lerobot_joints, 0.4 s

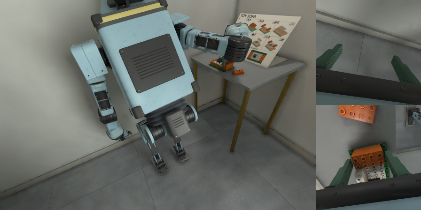R joints -48 14 82 127 80 -90 -38, -8 -577 767, 1 0 -100, 3 100 0, 72. L joints 28 8 -2 32 -72 19 -100, 291 286 236, 49 -22 -84, -8 -97 21, 110. Torso joints 294. Base. Camera -682 204 1251, 74 -23 -63, -43 -89 -18
{"right_j1.pos": -47.6, "right_j2.pos": 13.9, "right_j3.pos": 82.2, "right_j4.pos": 126.5, "right_j5.pos": 80.5, "right_j6.pos": -89.9, "right_j7.pos": -37.6, "right_grip.pos": 66, "left_j1.pos": 28.4, "left_j2.pos": 8.2, "left_j3.pos": -2.1, "left_j4.pos": 32.1, "left_j5.pos": -72.1, "left_j6.pos": 19.2, "left_j7.pos": -99.6, "left_grip.pos": 100, "t1.pos": 293.7, "forward.pos": 0.0, "left.pos": 0.0, "turn_left.pos": 0.0}

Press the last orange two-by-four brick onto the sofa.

{"right_j1.pos": -48.8, "right_j2.pos": 13.7, "right_j3.pos": 85.5, "right_j4.pos": 127.0, "right_j5.pos": 83.2, "right_j6.pos": -91.6, "right_j7.pos": -37.2, "right_grip.pos": 66, "left_j1.pos": 28.5, "left_j2.pos": 8.1, "left_j3.pos": -1.9, "left_j4.pos": 31.9, "left_j5.pos": -72.0, "left_j6.pos": 19.3, "left_j7.pos": -99.8, "left_grip.pos": 100, "t1.pos": 293.9, "forward.pos": -0.2, "left.pos": 0.0, "turn_left.pos": 0.0}
